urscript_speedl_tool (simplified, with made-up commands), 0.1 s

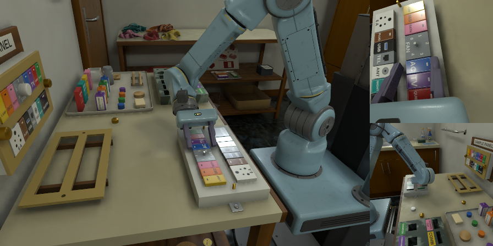R 23 343 514, 16 57 -81, -98 1 -18, 51. Camera 388, 1 48 87, 100 -2 0

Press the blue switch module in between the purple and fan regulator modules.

speedl(in_tool([0.000, 0.000, 0.000, 0.00, 0.00, 0.00]), a=5)
rq_move(48)
